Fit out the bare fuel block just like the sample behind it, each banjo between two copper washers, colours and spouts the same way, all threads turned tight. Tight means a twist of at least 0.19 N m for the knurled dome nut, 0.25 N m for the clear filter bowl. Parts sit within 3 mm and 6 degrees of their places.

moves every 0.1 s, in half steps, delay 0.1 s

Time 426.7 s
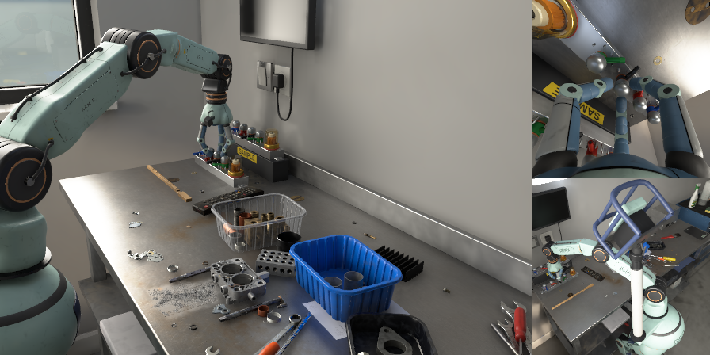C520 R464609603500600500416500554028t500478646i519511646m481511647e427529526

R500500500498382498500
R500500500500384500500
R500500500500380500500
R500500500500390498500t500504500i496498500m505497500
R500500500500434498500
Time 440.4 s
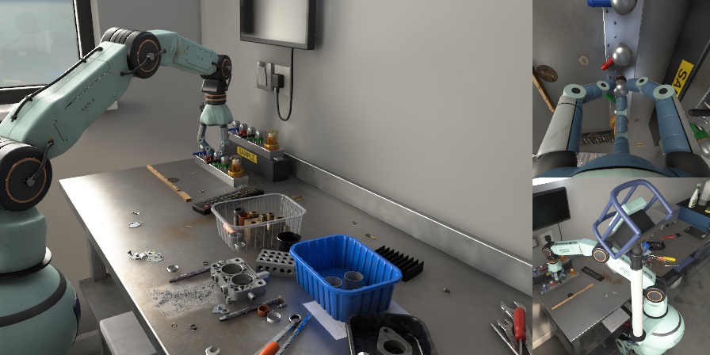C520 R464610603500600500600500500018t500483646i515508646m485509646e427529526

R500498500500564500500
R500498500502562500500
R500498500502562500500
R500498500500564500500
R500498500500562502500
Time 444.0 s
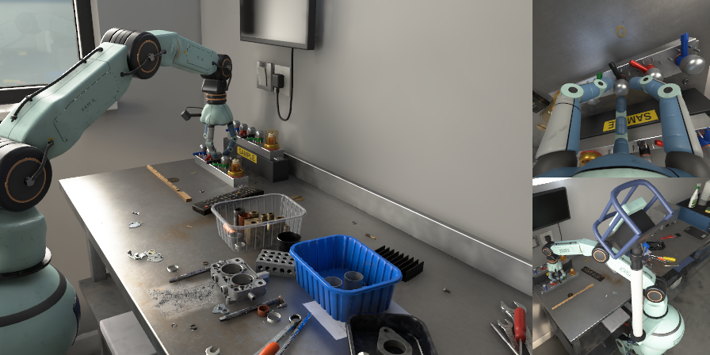C520 R464609603500600500522500598028t500478647i519511646m481511647e427529527

R500500500500488500500t500506500i496498500
R500500500500542502500i495497500m505497500
R500500500500582502500t500503498i496498498m503498498
R500502502500598500500t500507496i490495495m508494495
R500502502500602500500t500511494i485493492m512491492
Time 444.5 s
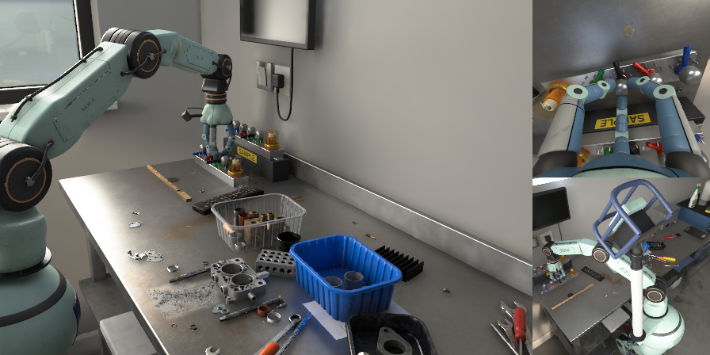C520 R464609603500600500526500597020t500482647i517508648m485510647e427529526

R500500500500602500500t500512494m513490492
R500498500502604500500
R500498500502602500500t500511495i486495493
R500498500502600502500m512490493
R500498500500586502500t500509496i488496494m510491494
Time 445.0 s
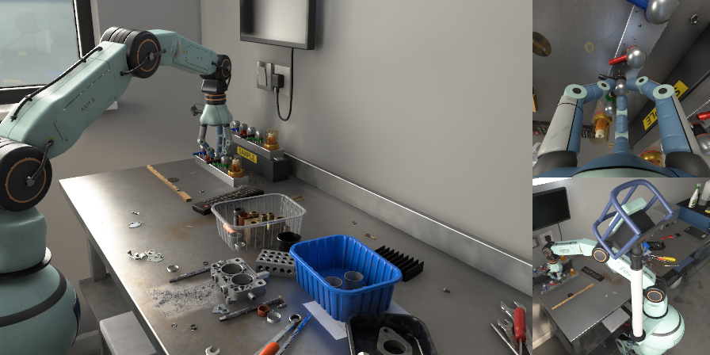C520 R464609603500600500594500533018t500483646i515507646m486509646e427528526

R500498500500570500500t500508497i490498496m507492496
R500498500500564500500
R500500500500564500500i487499495m508490495
R502500500500564500500t500510496i485499494m510488494
R500500500500562500500t500511495i483499493m510486493
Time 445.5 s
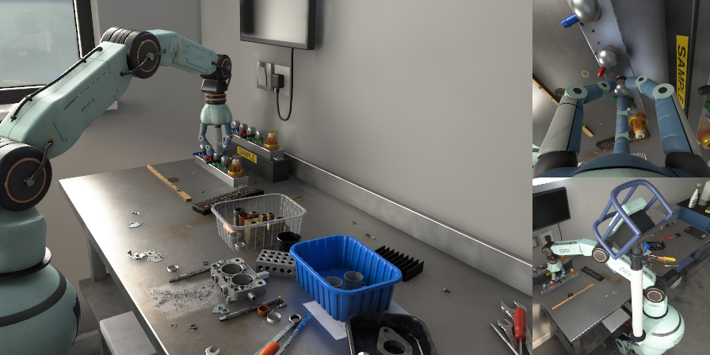C520 R464609603500600500593500464018t500483646i516506647m486511646e427529526

R500500500502564500500i485498493
R500500500502564500500
R500500500500564502500i485499493m509485492
R500500500500560502500
R500500500500484498500i484500494m508483493
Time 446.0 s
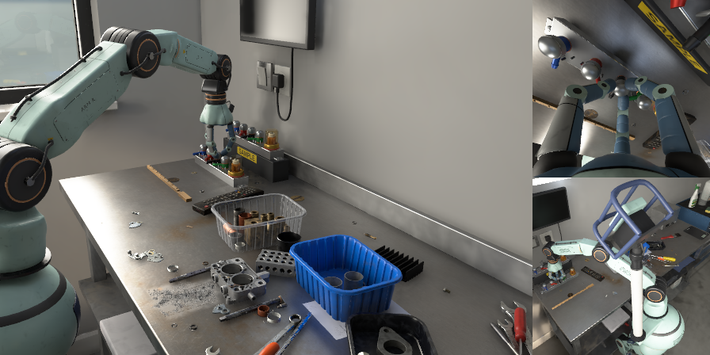C520 R464609603500600500557500418018t500483647i515506646m487512646e427529526

R498500500500458498500i485502494m507481492
hold
Ri487500495
hold
Rt500517492i487492493m515479488
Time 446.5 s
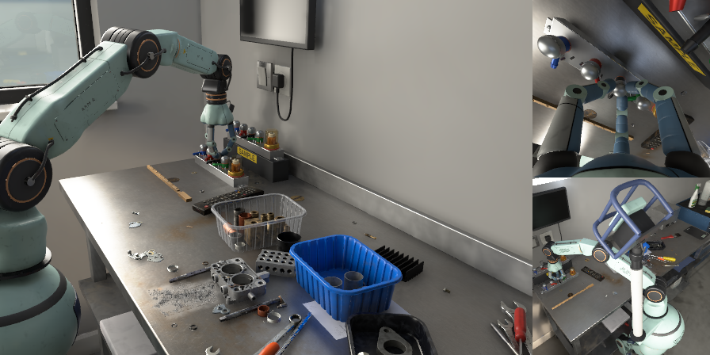C520 R465609603500600501563500422018t500482647i511510645m485510647e427528526

Rt500525485i478485484m525475477
Rt500528482i475483480m528473473
Ri475484481
Ri477484483
Rt500524486i479485484m525475477
hold
R498508500500502502500
R498508500500508502500
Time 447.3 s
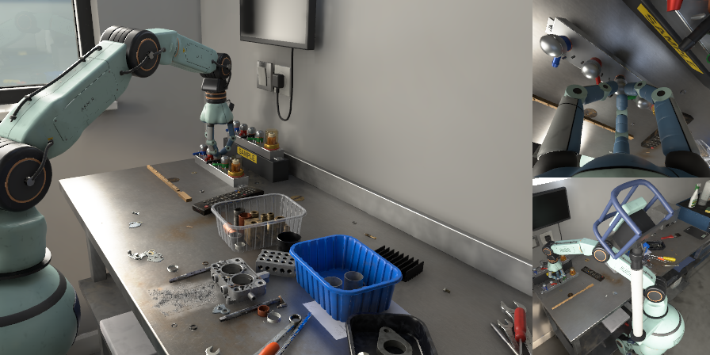C520 R465608603501600501563500422011t500486644i509509645m488509645e427528526

R498508500500512500500
R498508502498512500500t500522487i479484483m525475475
R498508502498514500500
R498508502500514500500
R498508502500514502500
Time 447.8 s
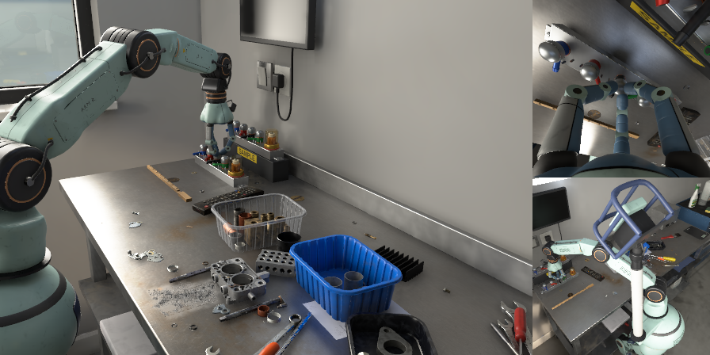C520 R465608603501600500555500416011t500486644i509508645m489509645e427528526

R498508502500514502500t500523487i479485484m524473475
R498508502500514500500
R498508502500514500500
R498508502500514500500
R498508502500514502500t500522487i479487484
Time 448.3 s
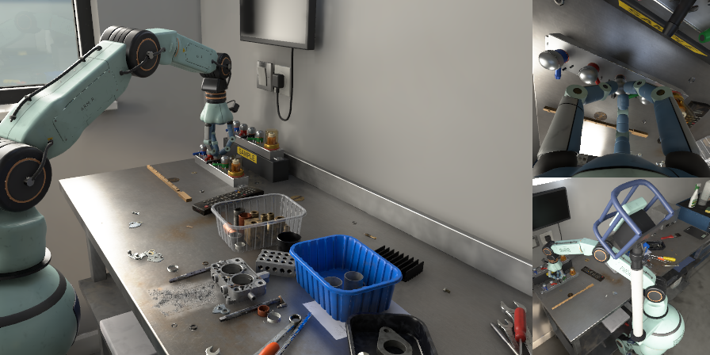C520 R465608603501600501544500410011t500486644i510507645m489510645e427528526

R498508502500512502500
R498508502500510500500t500518490i483490489m519472478
R498508502498508500500t500514494i488493493m515474483
Rt499511496i492495496m511478488
R500510502500504502500t499506498i496498497m507488494
